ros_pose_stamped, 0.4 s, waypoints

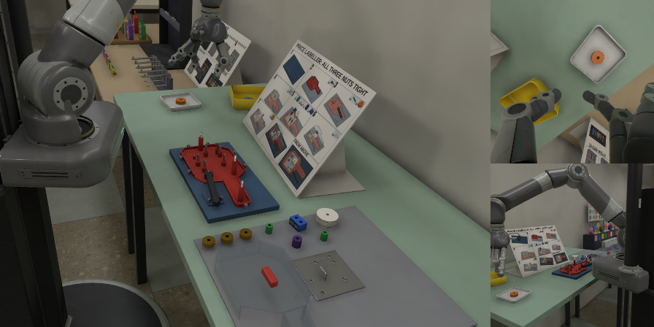R 379 521 973, 1 0 -100, -87 50 -1, 39, tips 0 -32 176, 30 125 157, 0 30 178, -30 124 157. Base. Camera 338 -867 1450, 12 85 -51, 99 -9 9
pose: {position: {x: 0.3786, y: 0.5208, z: 0.9734}, orientation: {x: -0.500, y: 0.866, z: -0.002, w: 0.002}}
gripper: {position: 0.0391}
thumb: {thumb_x: 0.0000, thumb_y: -0.0323, thumb_z: 0.1757}
index: {index_x: 0.0303, index_y: 0.1247, index_z: 0.1571}
middle: {middle_x: 0.0000, middle_y: 0.0301, middle_z: 0.1781}
ring: {ring_x: -0.0303, ring_y: 0.1242, ring_z: 0.1570}
base: {forward: 0.0000, left: 0.0000, turn_left: 0.000}

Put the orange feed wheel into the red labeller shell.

pose: {position: {x: 0.3049, y: 0.5113, z: 0.9558}, orientation: {x: -0.542, y: 0.840, z: -0.002, w: -0.002}}
gripper: {position: 0.0393}
thumb: {thumb_x: 0.0000, thumb_y: -0.0321, thumb_z: 0.1758}
index: {index_x: 0.0303, index_y: 0.1240, index_z: 0.1575}
middle: {middle_x: 0.0000, middle_y: 0.0300, middle_z: 0.1781}
ring: {ring_x: -0.0303, ring_y: 0.1244, ring_z: 0.1568}
base: {forward: 0.0002, left: 0.0000, turn_left: 0.000}
